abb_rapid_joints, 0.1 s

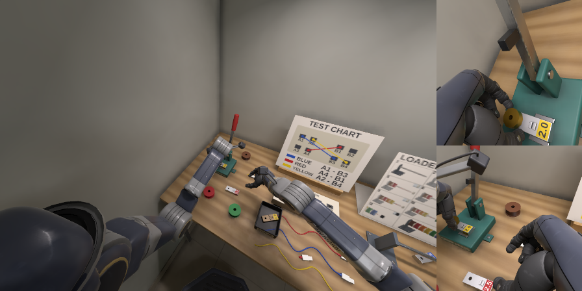R joints 45 47 -90 107 26 -56 81, 491 -1 130, 5 60 -80, 100 -9 0, 23, tips 15 20 124, 15 74 126, 6 43 74, -10 41 66, -22 39 59. L joints -1 36 -15 73 -17 -82 46, 614 177 62, -1 -1 -100, -85 -53 1, 18, tips 15 -24 124, 16 -70 125, 6 -43 73, -9 -40 63, -21 -39 57. Torso joints 599. Base. Camera 113 24 665, 70 21 -68, 29 -96 0
T_ROB_R: MoveAbsJ [45.2,47.2,-90.3,107.3,25.7,-56.1,80.7], vmax, fine, tool0;
T_ROB_R: g_MoveTo 23.3;
T_ROB_R: Set_thumb [14.9,20.2,124.1];
T_ROB_R: Set_index [15.0,73.6,125.6];
T_ROB_R: Set_middle [6.0,43.3,74.3];
T_ROB_R: Set_ring [-9.6,40.6,66.0];
T_ROB_R: Set_little [-21.6,39.2,59.1];
T_ROB_L: MoveAbsJ [-1.0,35.7,-15.3,72.6,-17.3,-81.5,46.1], vmax, fine, tool0;
T_ROB_L: g_MoveTo 18.1;
T_ROB_L: Set_thumb [14.8,-23.6,124.3];
T_ROB_L: Set_index [15.6,-70.1,125.2];
T_ROB_L: Set_middle [6.2,-43.3,72.7];
T_ROB_L: Set_ring [-9.4,-40.3,63.1];
T_ROB_L: Set_little [-20.7,-38.7,56.9];
Set_torso [598.7];
Set_base [0.0,0.0,0.0];

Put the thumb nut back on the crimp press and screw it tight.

T_ROB_R: g_MoveTo 23.2;
T_ROB_R: Set_thumb [15.0,20.0,124.1];
T_ROB_R: Set_index [14.9,73.4,125.6];
T_ROB_R: Set_middle [5.9,43.7,73.9];
T_ROB_R: Set_ring [-9.6,40.6,66.1];
T_ROB_R: Set_little [-21.4,39.2,59.1];
T_ROB_L: MoveAbsJ [-8.2,42.7,-12.5,60.9,-27.3,-92.5,71.8], vmax, fine, tool0;
T_ROB_L: g_MoveTo 11.1;
T_ROB_L: Set_thumb [15.2,-28.8,124.3];
T_ROB_L: Set_index [15.0,-66.6,125.2];
T_ROB_L: Set_middle [6.1,-43.4,74.0];
T_ROB_L: Set_ring [-10.4,-40.4,66.6];
T_ROB_L: Set_little [-21.0,-39.0,59.5];
Set_base [0.1,0.2,0.0];
